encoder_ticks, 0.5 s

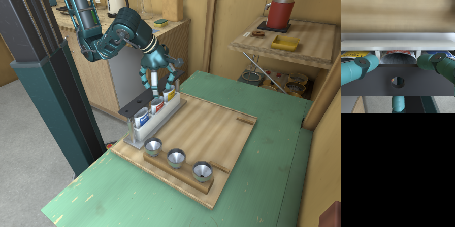R joints 42 0 126 39 -105 127, 345 -152 164, 1 -1 -100, -88 -47 -1, 62, tips 0 -37 151, 32 18 152, -38 22 153. Torso joints 776. Base. Camera 415 -757 560, -4 76 -64, 100 2 -3
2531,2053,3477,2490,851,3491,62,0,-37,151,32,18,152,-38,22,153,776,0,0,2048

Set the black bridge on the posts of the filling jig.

2534,2052,3452,2489,865,3478,47,0,-35,151,29,17,151,-28,16,151,776,0,0,2048
